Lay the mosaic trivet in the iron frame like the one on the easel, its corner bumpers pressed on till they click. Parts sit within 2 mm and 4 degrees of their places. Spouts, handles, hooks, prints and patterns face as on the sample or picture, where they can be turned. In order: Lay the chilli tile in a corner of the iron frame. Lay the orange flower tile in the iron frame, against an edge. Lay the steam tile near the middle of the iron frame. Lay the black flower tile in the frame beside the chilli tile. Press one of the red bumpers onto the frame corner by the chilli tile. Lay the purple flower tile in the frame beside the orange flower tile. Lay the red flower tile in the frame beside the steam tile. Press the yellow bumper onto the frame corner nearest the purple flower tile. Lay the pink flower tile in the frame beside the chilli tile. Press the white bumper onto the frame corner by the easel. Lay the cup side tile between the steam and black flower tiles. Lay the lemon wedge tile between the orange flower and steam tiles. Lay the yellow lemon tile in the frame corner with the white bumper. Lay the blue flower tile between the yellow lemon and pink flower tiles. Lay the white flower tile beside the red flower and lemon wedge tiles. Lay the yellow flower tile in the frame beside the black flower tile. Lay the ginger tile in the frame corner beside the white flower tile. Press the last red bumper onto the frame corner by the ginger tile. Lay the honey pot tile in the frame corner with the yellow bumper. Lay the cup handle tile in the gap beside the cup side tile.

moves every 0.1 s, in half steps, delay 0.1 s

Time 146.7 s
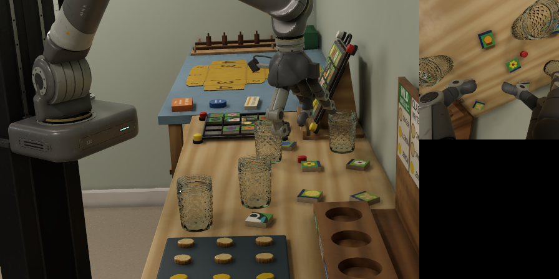C517 R542612610503600505555495583048t500463658i530624657m500535660r470624658e450512628

R517546411498476499500
R515562428500480498500
R511570446500486498500e520552456
R507558469498492499500
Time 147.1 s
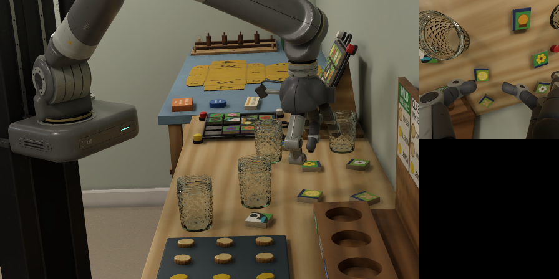C517 R545624592502600505541494591048t500463658i530624657m500535660r470624658e456524617

R503540489
R500518500
R498506500500500500500
hold
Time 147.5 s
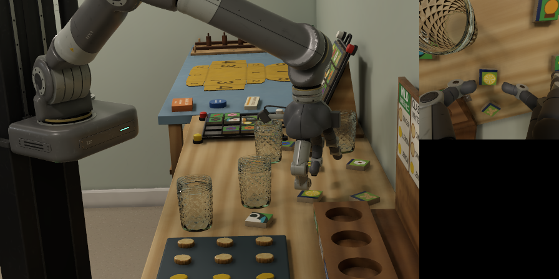C517 R546631589502600505538495592048t500463658i530624657m500535660r470624658e457527615

hold
hold
R502506500
R502514500
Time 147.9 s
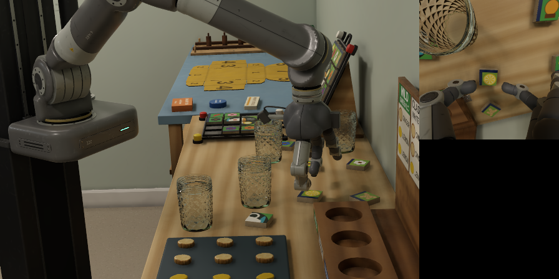C517 R546632589502600505538495592048t500463658i530624657m500535660r470624658e457527615

R501526498
R500534498
R500530500
R500518500
